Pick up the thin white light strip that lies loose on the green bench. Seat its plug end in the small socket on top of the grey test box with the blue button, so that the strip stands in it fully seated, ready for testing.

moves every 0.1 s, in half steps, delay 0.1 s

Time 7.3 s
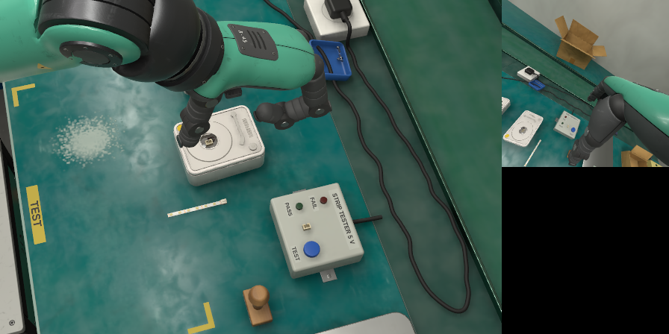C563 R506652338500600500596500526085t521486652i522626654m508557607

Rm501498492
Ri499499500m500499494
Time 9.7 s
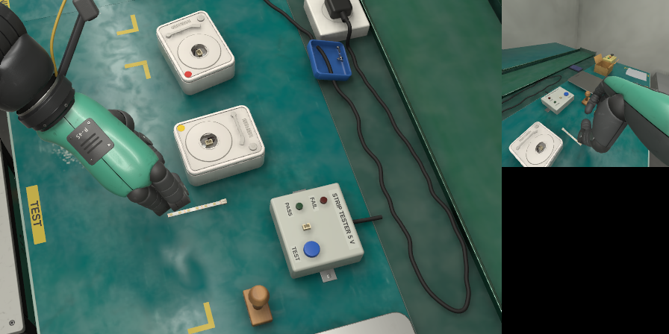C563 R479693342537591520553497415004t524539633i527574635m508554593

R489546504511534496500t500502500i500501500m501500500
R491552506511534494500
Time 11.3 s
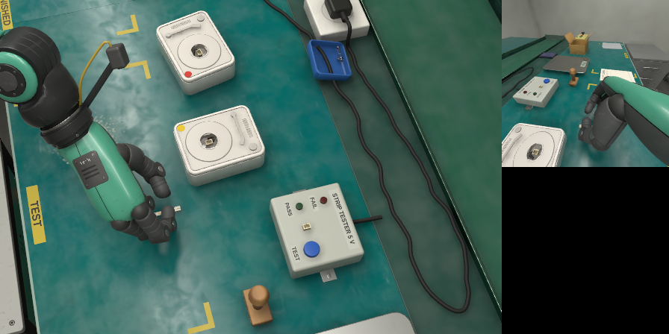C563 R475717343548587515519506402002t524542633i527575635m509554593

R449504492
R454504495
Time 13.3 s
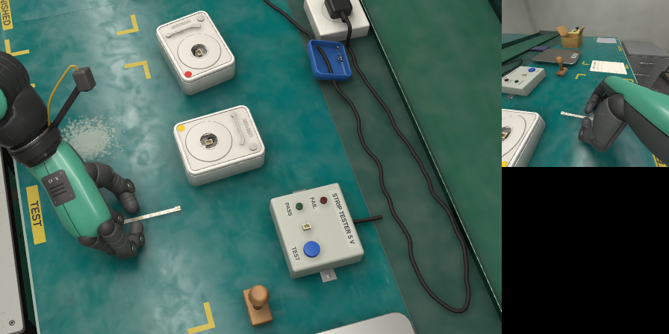C563 R466727342548586515519506402002t524542633i527574635m509554593

Rt500504500
Rt500504500i500496500
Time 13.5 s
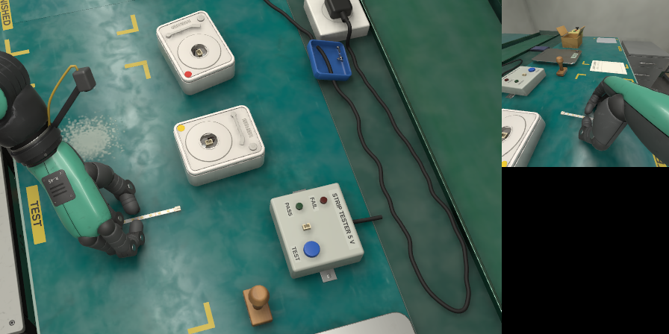C563 R466727342548586515519506402000t524545633i527571635m509554593

R500502500t500503500i501496500
Rt500503500i501496500
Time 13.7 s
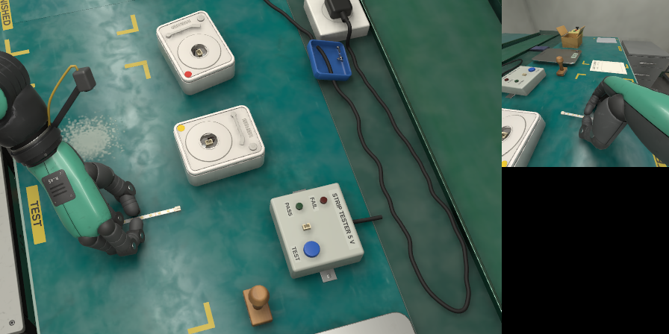C563 R466728342548586515519506402000t524546633i527569635m509554593

Rt500503500
Rt500499500i500500499
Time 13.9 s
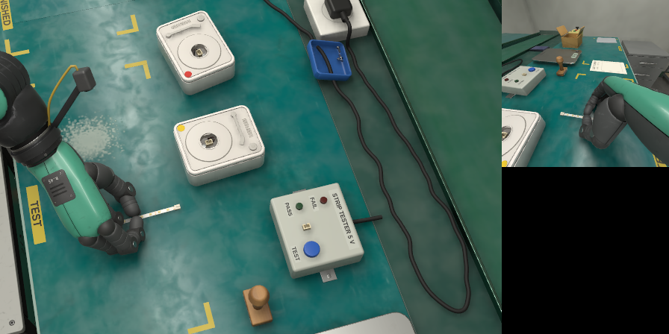C563 R466727342548586515519506402000t524547633i528568636m509554593

Rt500501499i500498499m500500497
Rm500499496
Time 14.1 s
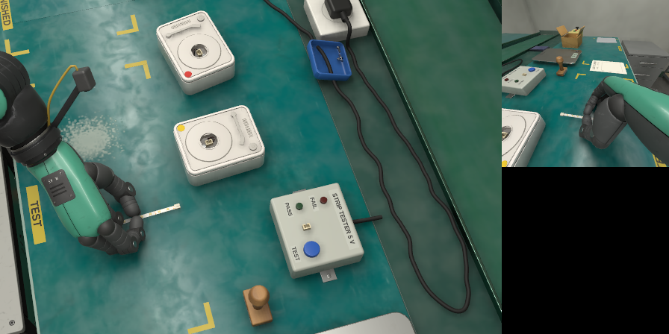C563 R466728342548587515519506402000t525547633i528568635m509554593

Rt500502499
Rm500500496
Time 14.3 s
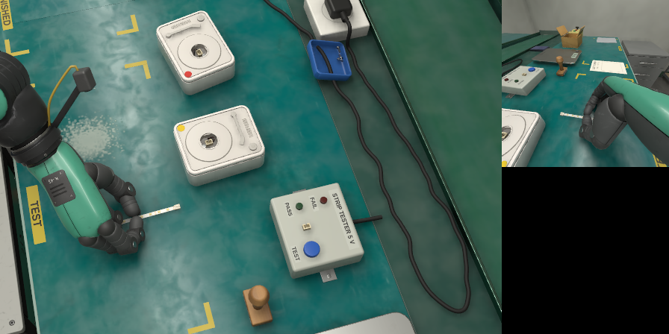C563 R466728342548586515519506402000t525547633i528567635m509554590

hold
Rm500500497
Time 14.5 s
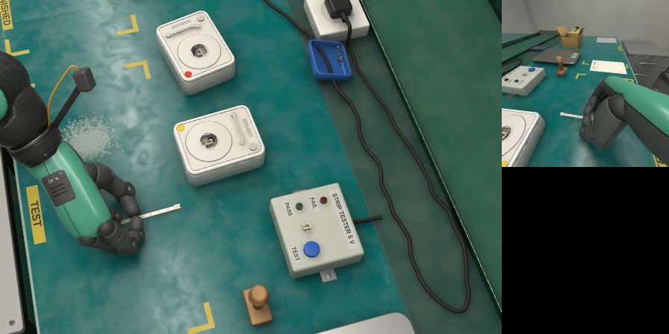C563 R466728342548586515519506402000t525547633i528567635m509554588

Rm500501497
R500500500
R500492500
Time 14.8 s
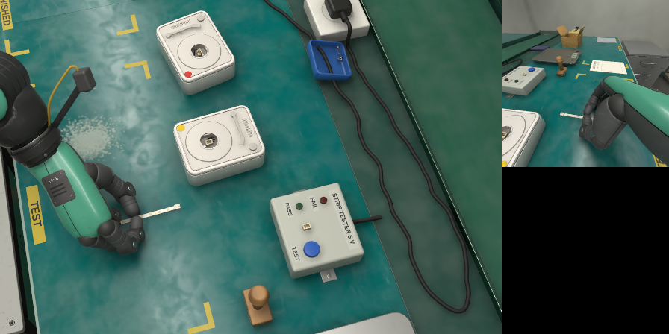C563 R466728342548586515519506402000t525547633i528567635m509554585

R500482500
R502468500498498502500m500500501
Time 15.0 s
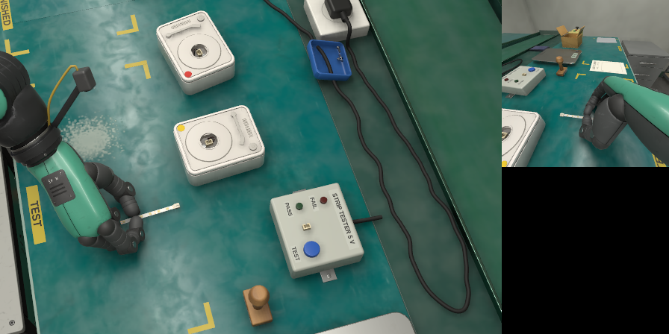C563 R466727342548587515519506402000t524547633i528567635m509555584

R504456501493494505500
R510446500484488509500
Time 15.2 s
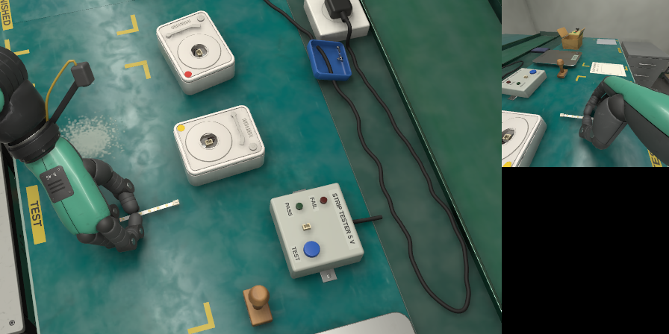C563 R466724342547587514520505402000t524547633i528567636m509555584

R516442499479482512500
R524442501477480514500
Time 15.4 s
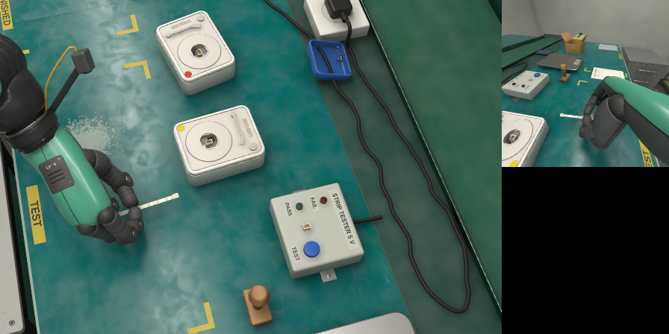C563 R467717342543590510525499403000t524547633i528567636m509555585

R531446500474480515500
R537454499473478515500
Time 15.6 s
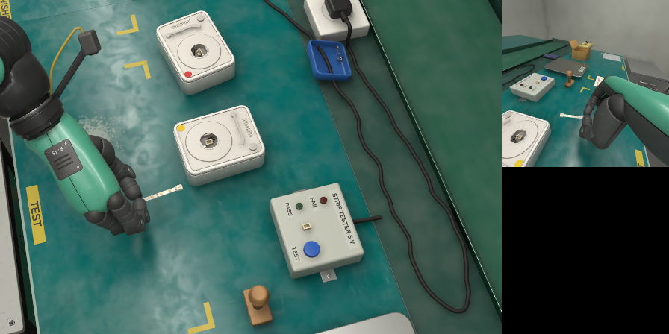C563 R469712342539592507531494405000t524547633i528567636m509555585

R539460500473478515500
R543464498474478515500
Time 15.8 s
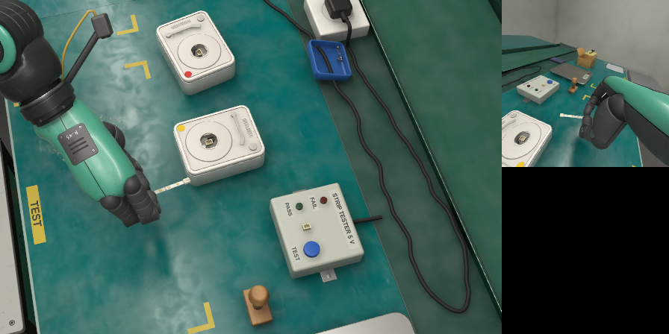C563 R473707341533594500539486409000t524547633i528567636m509555585

R545468499474478515500
R547472497473478515500
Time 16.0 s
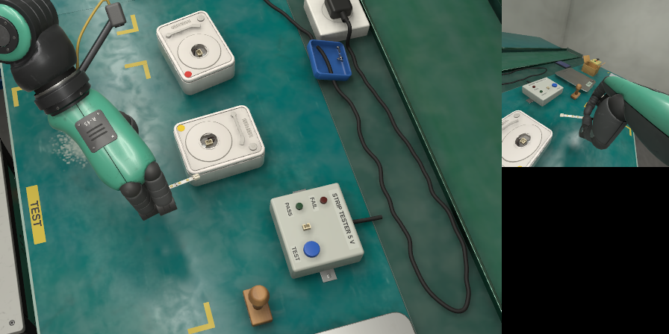C563 R477703341528596493548480415000t524547633i528567636m509555585

R549474498473478515500
R549478498473478515500
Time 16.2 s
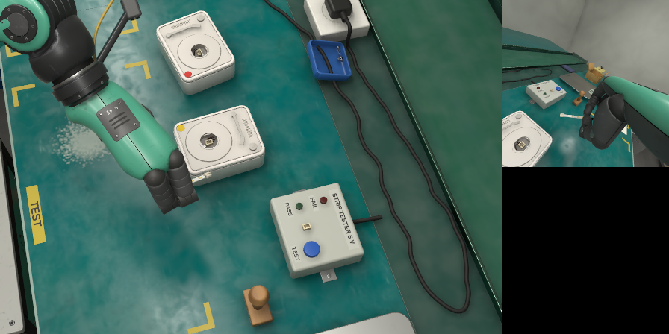C563 R482700340523596485556474421000t524547633i528567636m509555585

R551482498473478515500
R551484498475478513500
